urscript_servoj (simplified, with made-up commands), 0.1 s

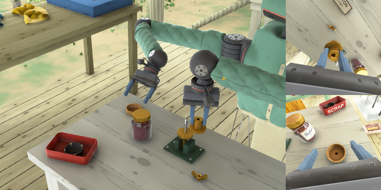R joints 89 80 -82 137 -130 59 58, 677 -339 74, 81 16 -56, 19 -98 0, 96. L joints 109 32 -87 94 108 -102 -77, 774 72 212, 0 0 -100, 63 -78 0, 30. Torso joints 562. Camera 1557 630 902, -58 -61 -53, -72 69 0
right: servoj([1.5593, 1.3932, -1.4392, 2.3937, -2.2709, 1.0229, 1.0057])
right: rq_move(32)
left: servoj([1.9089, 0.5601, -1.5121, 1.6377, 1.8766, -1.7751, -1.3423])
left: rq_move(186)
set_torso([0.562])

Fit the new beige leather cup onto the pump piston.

right: servoj([1.5548, 1.4036, -1.4652, 2.4036, -2.3002, 1.0046, 1.0188])
left: servoj([1.9088, 0.5597, -1.5123, 1.6360, 1.8764, -1.7757, -1.3434])
left: rq_move(255)
